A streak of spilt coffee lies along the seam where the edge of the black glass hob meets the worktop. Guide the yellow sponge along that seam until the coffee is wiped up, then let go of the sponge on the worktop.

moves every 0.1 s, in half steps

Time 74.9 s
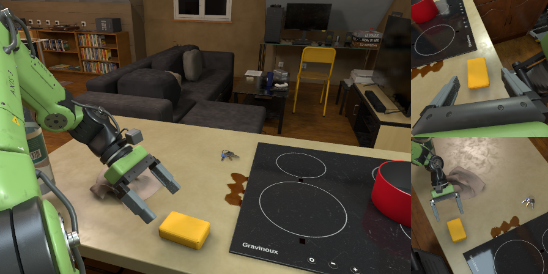C526 R482600372569566471462500408094e424510354

R503496497
R502496496
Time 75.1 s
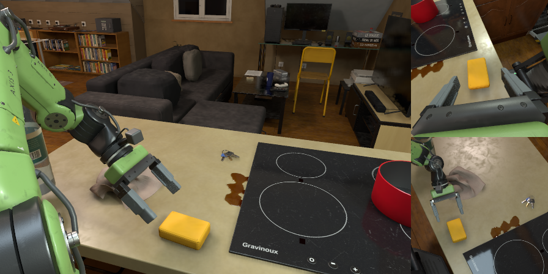C526 R482600372569566471462500408094e424510354

hold
hold
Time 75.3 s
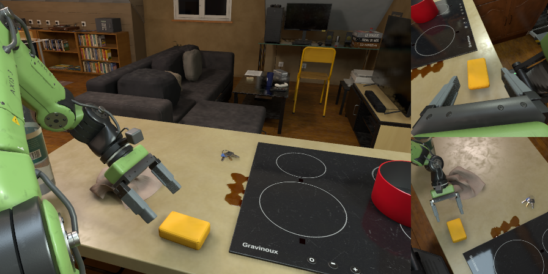C526 R482600372569566471462500408094e424510354

R513510495500502500497
R527522493500502500492
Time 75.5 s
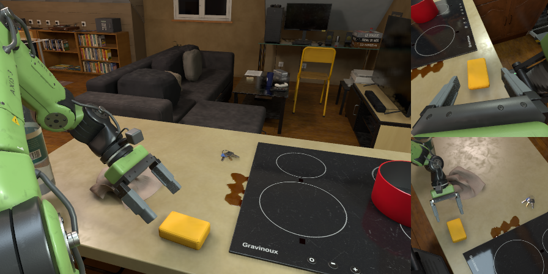C526 R483600372569566471461500408094e424511354

R541536492
R546542490502500501490
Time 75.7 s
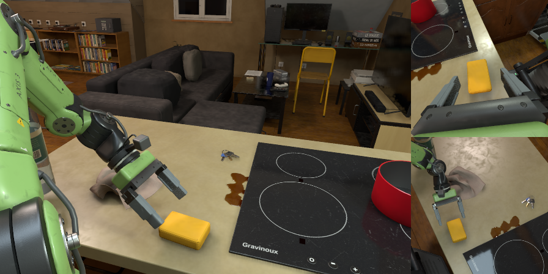C526 R487604371569566470461500408086e426513357

R543544488
R533538491
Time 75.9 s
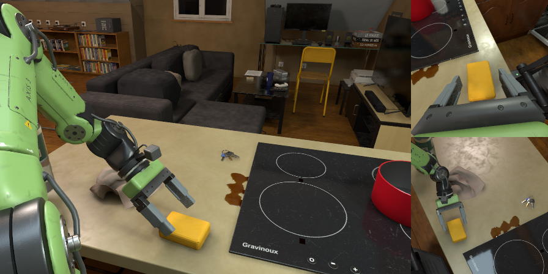C526 R491609370569566471461500408084e428516360

R523530493
R514522493
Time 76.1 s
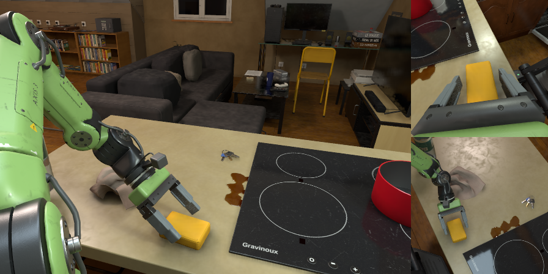C526 R494613370569567471461500408084e429519362

R507510494
hold
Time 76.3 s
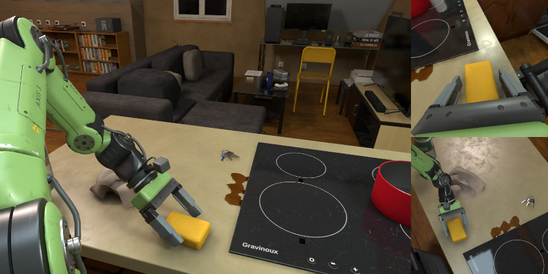C526 R495614369569567471461500408084e430520363

hold
R501498498500500500460
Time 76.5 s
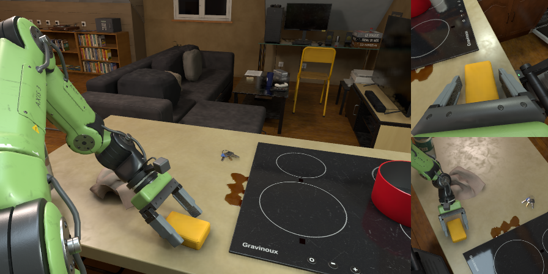C526 R495614369569567471461500408084e430520363

R501498498500500500460
R501498498500500500460
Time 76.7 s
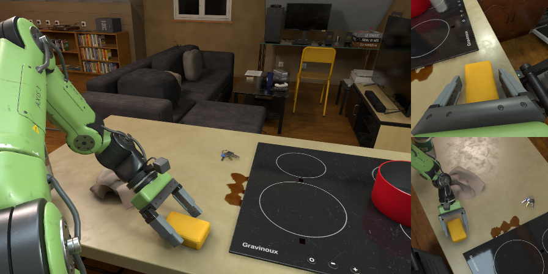C526 R495614369569567471461500408084e430521363

hold
hold
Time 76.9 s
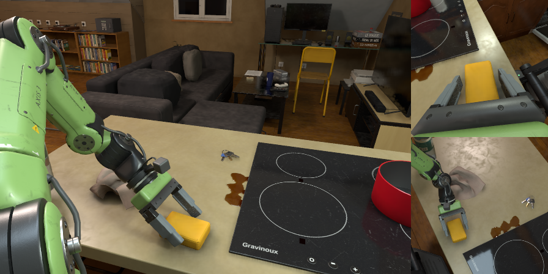C526 R495614369569567471461500408074e430520363

R502498496500500500466
hold
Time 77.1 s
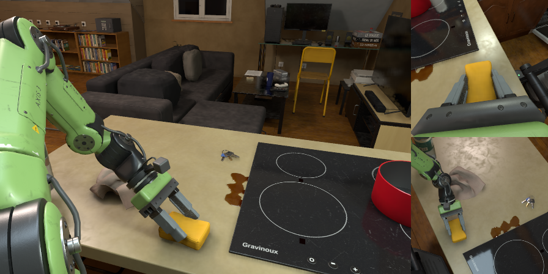C526 R495614369569566471461500408047e430520363

hold
hold
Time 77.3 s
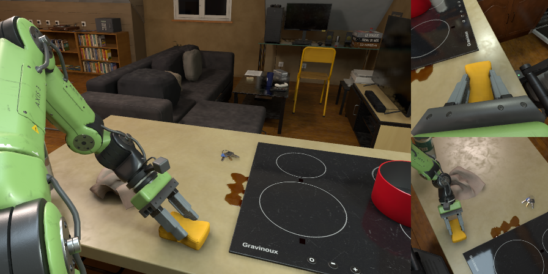C526 R495614369569566471461500408043e430520363

hold
hold
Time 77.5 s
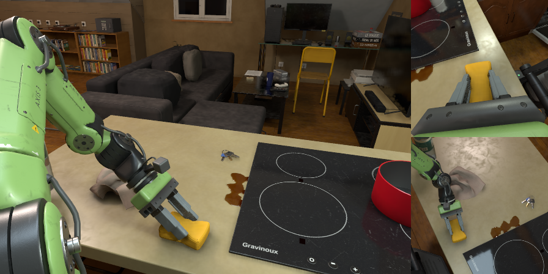C526 R495614369569566471461500408042e430520363

hold
R508480506499498502500
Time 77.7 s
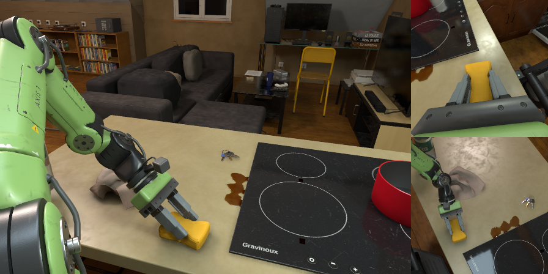C526 R495614369569566471461500408042e430520363

R519462517499496502500
R539460540502492501500
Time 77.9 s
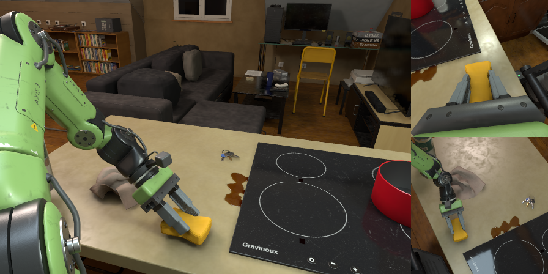C526 R496610371569567471462499407042e431518362

R556470560502490501500
R565486571500488500500
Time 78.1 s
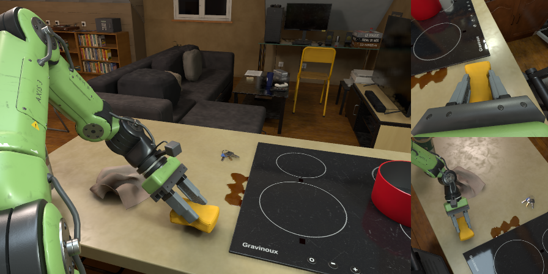C526 R501607377570567474465500406042e434518363

R562498567500488500500
R547504552501488498500
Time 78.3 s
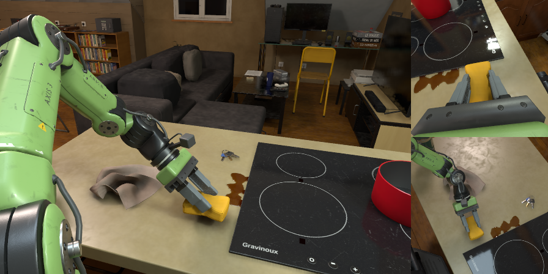C526 R508607385570567477469499405042e437521366

R531502534
R515502516
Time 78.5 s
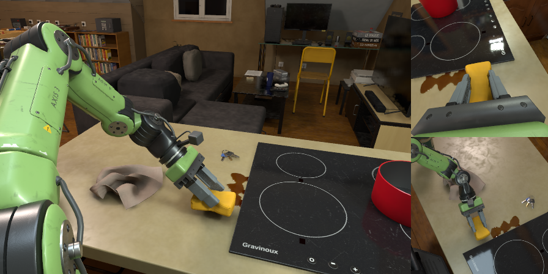C526 R511608389572566479472499404042e439523367

R506500505502498501500
hold
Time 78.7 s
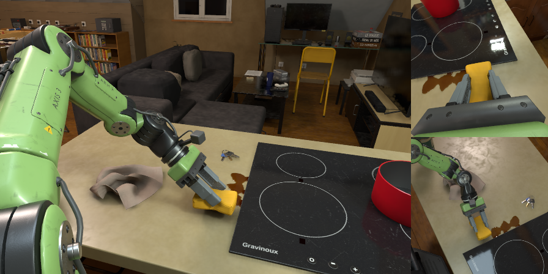C526 R512608390572567479473500404042e439524368

hold
hold
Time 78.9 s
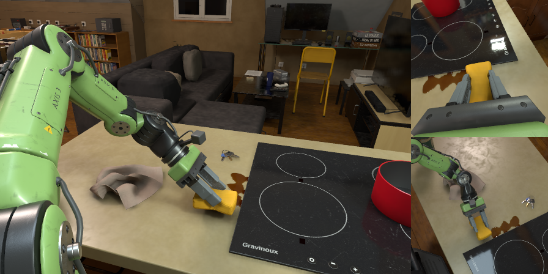C526 R512608390572567480473500404042e439524368

hold
R500498496
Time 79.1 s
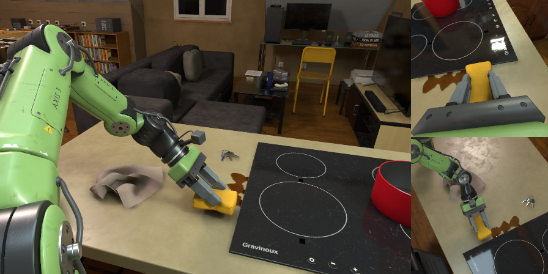C526 R512608390572567480473500404042e439524368

hold
hold
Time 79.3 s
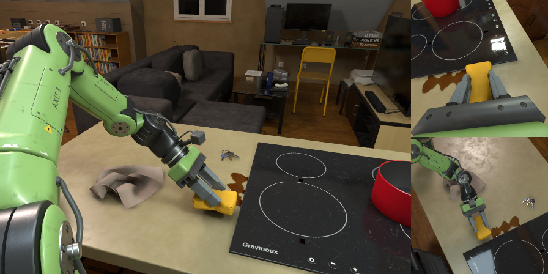C526 R512608389572567480473500404042e439523368

R501498498
hold
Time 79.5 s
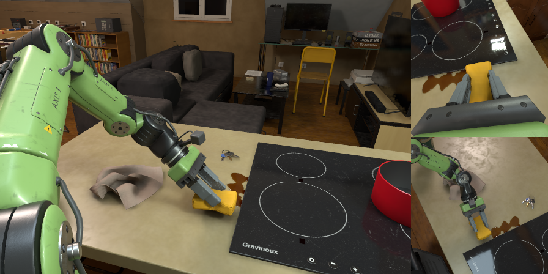C526 R512608389572567480473500404042e439523368

hold
R503516497
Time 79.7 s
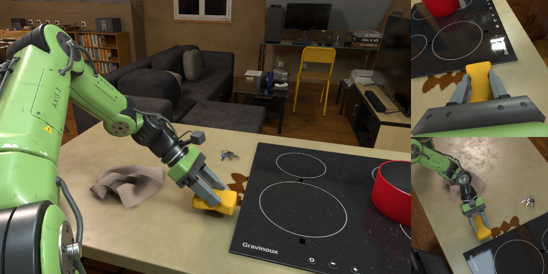C526 R512608389572567480473500404042e439523368

R509532500
R516536507
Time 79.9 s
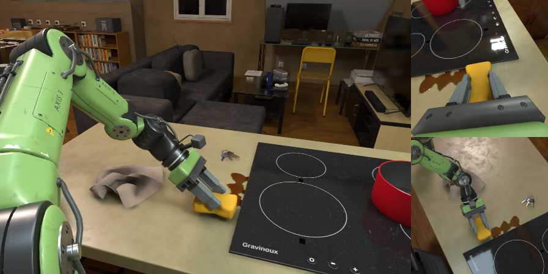C526 R512611389572567480473500404042e440526369

R521526516
R525512527
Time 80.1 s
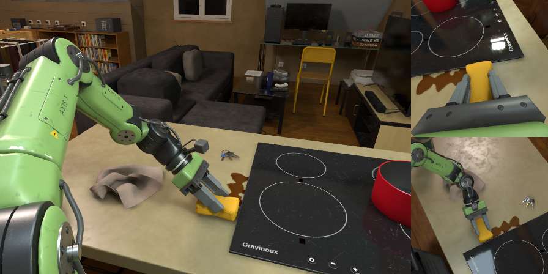C526 R514614391572567479473500404042e441529370

R527506537
R526504549
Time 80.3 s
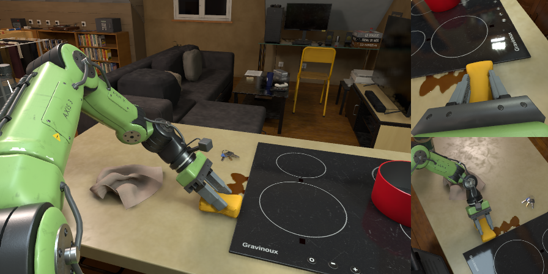C526 R517615395572567479472500404042e443532372

R523502556
R521502560
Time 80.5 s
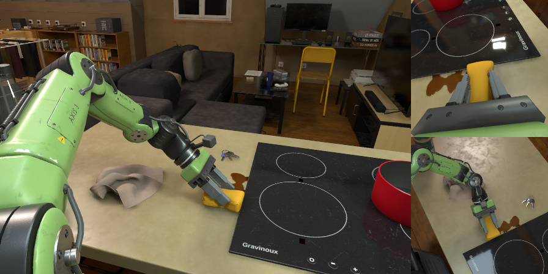C526 R519615400571567479472499404042e446536373

R521502560
R519502559504498500500
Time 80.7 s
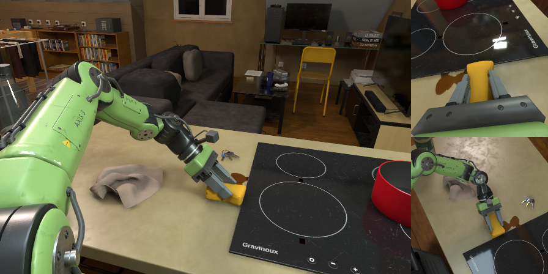C526 R520615406571567479472499404042e448540374

R521500560507496499500
R521500560510494498500
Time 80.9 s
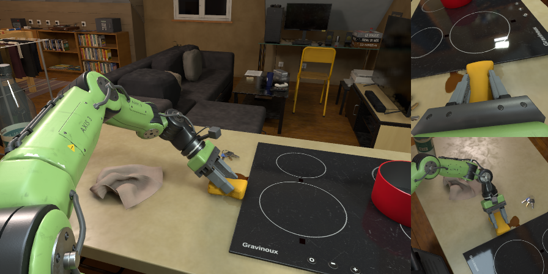C526 R522615412572567480473501404042e451545375

R521500560511494496500
R520502562512494497500
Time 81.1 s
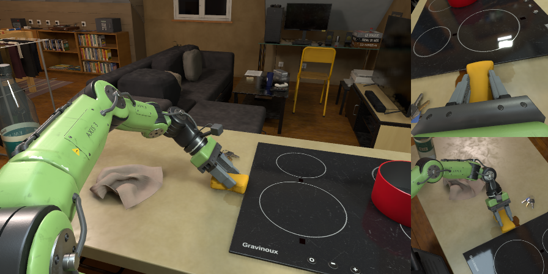C526 R524615418573566484475504403042e454549376

R521502560512494497500
R520502553510494498500
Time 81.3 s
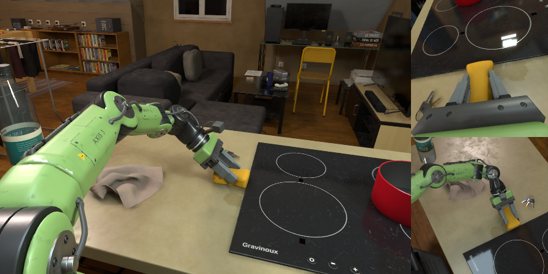C526 R526615425574566487476508403042e458555376

R515502540507496499500
R507502503503498499500
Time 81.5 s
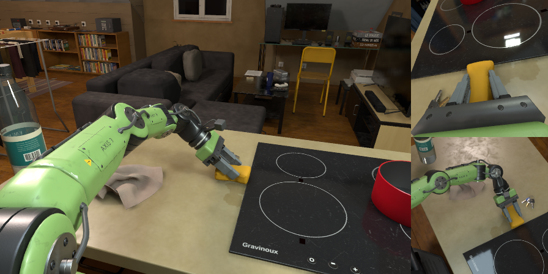C526 R527615429574566489477510403042e462560376

R499502469497502501500
R488500444495502502500
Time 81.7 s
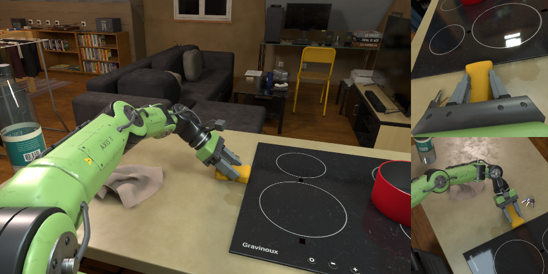C526 R526615427574566489477510403042e459557376

R486502434492504503500
R484500429489504504500
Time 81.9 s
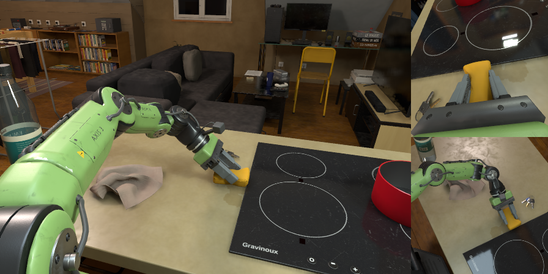C526 R525615421574566487476507403042e455550376

R484500429489506504500
R484500429489506504500
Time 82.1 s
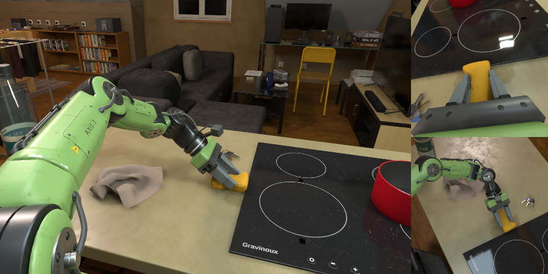C526 R523615415573567484475504403042e451545375

R483502431492504503500
R483502431
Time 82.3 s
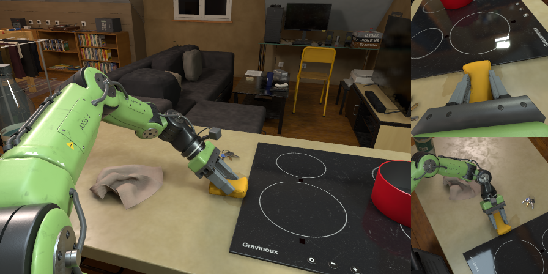C526 R521615408572567481473501404042e449541375

R482500433
R482500433e485462489
